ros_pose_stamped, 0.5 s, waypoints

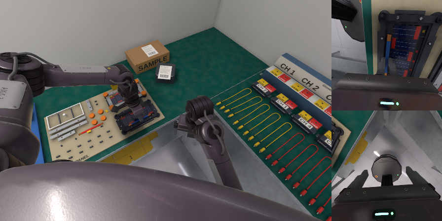R 374 -33 142, 0 0 -100, 0 -100 0, 110. L 459 229 33, -11 -16 -98, 72 67 -19, 8. Camera 122 17 722, 51 11 -85, 21 -98 0
right_pose: {position: {x: 0.3738, y: -0.0328, z: 0.1421}, orientation: {x: 1.000, y: 0.000, z: -0.001, w: 0.001}}
right_gripper: {position: 0.1100}
left_pose: {position: {x: 0.4586, y: 0.2287, z: 0.0331}, orientation: {x: -0.394, y: -0.914, z: 0.097, w: 0.020}}
left_gripper: {position: 0.0085}

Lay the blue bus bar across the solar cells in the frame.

right_pose: {position: {x: 0.3738, y: -0.0329, z: 0.1420}, orientation: {x: 1.000, y: 0.000, z: -0.001, w: 0.001}}
left_pose: {position: {x: 0.4581, y: 0.2302, z: 0.0325}, orientation: {x: -0.394, y: -0.914, z: 0.094, w: 0.022}}
left_gripper: {position: 0.0057}
